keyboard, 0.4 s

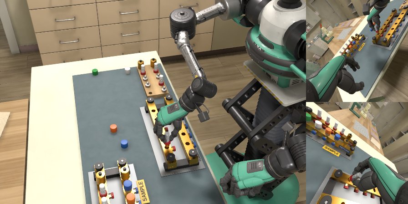R 45 839 805, -3 100 1, -100 -2 -9, 7, tips 16 35 124, 24 58 125, 6 58 125, -10 43 56, -22 42 51. L 231 775 550, 0 100 1, 98 0 -20, 42, tips 15 -18 124, 24 -75 126, 6 -75 125, -9 -40 66, -21 -39 60. Base. Camera 945, 0 65 76, 100 0 0

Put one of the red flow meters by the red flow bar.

R> f5 s1 j2 x7 L> x1
